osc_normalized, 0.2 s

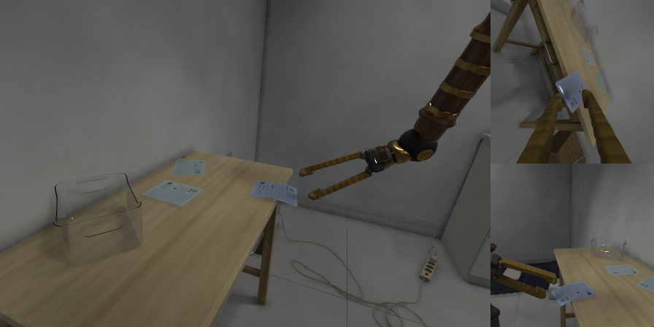R 876 84 47, 50 70 -51, 52 23 82, 56. Camera 299 599 395, 84 -40 -37, -41 -91 6

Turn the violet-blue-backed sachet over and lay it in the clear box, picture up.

[-0.010, -0.014, -0.127, -0.138, -0.224, 0.155, 0.20]
